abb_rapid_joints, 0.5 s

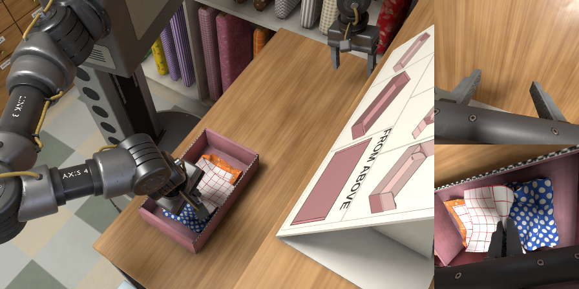R joints 108 73 -123 130 -57 1 -24, 372 -357 40, 7 32 -94, -21 -92 -33, 3. L joints 108 8 -118 81 -62 11 62, 629 91 112, 21 -4 -98, -95 22 -21, 80. Torso joints 628. Base. Camera 647 -710 887, -27 49 -83, 92 38 -8
T_ROB_R: MoveAbsJ [107.7,73.4,-123.4,130.2,-56.7,1.2,-23.9], vmax, fine, tool0;
T_ROB_R: g_MoveTo 3.3;
T_ROB_L: MoveAbsJ [108.2,7.9,-118.0,80.8,-61.9,11.0,61.5], vmax, fine, tool0;
T_ROB_L: g_MoveTo 80.2;
Set_torso [627.6];
Set_base [0.0,0.0,0.0];

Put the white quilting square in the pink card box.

T_ROB_R: MoveAbsJ [107.2,75.2,-123.6,129.4,-56.0,1.6,-26.3], vmax, fine, tool0;
T_ROB_R: g_MoveTo 0.9;
Set_base [-0.1,0.0,0.0];
